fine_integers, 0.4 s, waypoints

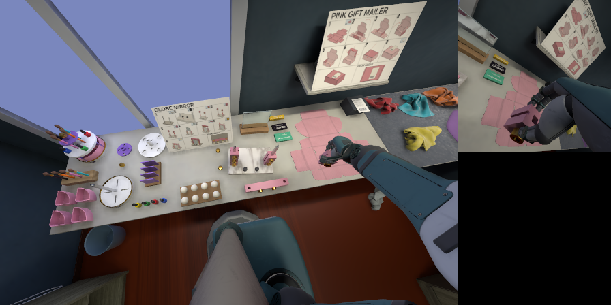R 392 388 342, 13 -9 -99, 48 88 -2, 36, tips 15 19 125, 24 69 125, 6 69 125. Base. Head 80 67. Camera -47 230 913, 7 39 -92, 99 -17 0
39215,38763,34199,7411,28976,-878,3555,1482,1865,12452,2418,6929,12544,600,6910,12531,0,0,0,13977,11693

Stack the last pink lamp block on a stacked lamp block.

39021,38816,34288,7411,28942,-877,2035,1530,2997,12296,2277,6355,12390,579,6344,12352,-120,0,1498,13968,11693
